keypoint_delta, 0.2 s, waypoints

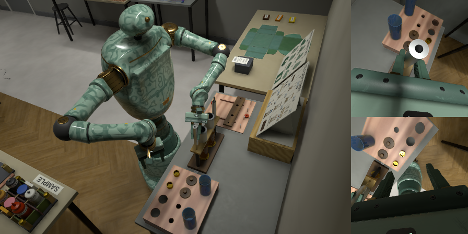R -195 877 592, -1 100 0, -92 -1 -38, 72. L -9 952 774, -16 71 -69, -97 0 23, 20. Base. Camera 1234, -8 72 69, 99 11 0

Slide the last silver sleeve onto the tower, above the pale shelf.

R500500500500499500500499501 L500543500519500496480500505 B500500500
